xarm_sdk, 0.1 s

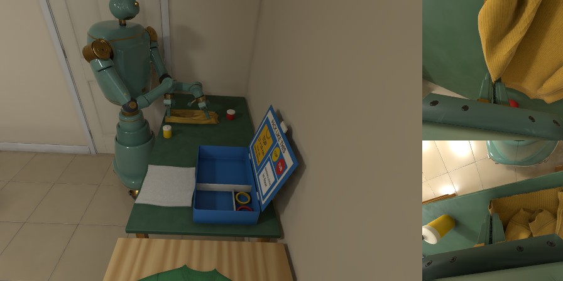R 334 -17 812, 6 -23 -97, -31 92 -24, 2. L 586 76 813, 46 -7 -88, -32 92 -24, 5. Base. Camera 1024 -1180 1597, -25 77 -59, 94 34 5
right.set_servo_cartesian([334.1, -17.5, 812.5, -166.0, -0.9, -161.7])
right.set_gripper_position(18)
left.set_servo_cartesian([586.4, 76.2, 813.4, -165.0, 23.7, -154.9])
left.set_gripper_position(40)
base.move(0.0, 0.0, 0.0)

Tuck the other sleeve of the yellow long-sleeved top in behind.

right.set_servo_cartesian([330.9, -7.5, 812.0, -163.5, -0.8, -161.8])
right.set_gripper_position(0)
left.set_servo_cartesian([583.3, 86.1, 812.7, -162.3, 23.4, -153.8])
left.set_gripper_position(51)
